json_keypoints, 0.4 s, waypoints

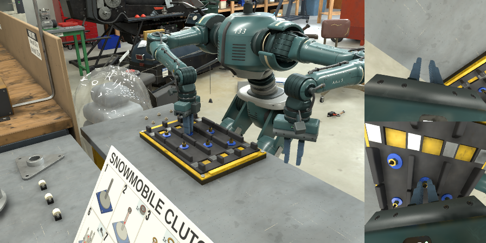R 404 100 49, 0 0 -100, -91 -41 0, 12. L 345 539 102, 1 0 -100, 51 -86 0, 21. Base. Camera 1019 1070 585, -48 -78 -40, -84 54 -5
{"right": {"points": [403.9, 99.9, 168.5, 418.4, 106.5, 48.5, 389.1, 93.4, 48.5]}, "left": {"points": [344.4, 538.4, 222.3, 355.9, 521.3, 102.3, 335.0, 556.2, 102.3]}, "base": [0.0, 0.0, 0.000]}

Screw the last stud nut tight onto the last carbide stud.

{"right": {"points": [403.8, 99.7, 168.5, 424.1, 111.5, 48.5, 383.0, 88.1, 48.6]}, "left": {"points": [344.4, 538.4, 222.4, 355.9, 521.3, 102.5, 335.0, 556.2, 102.4]}}
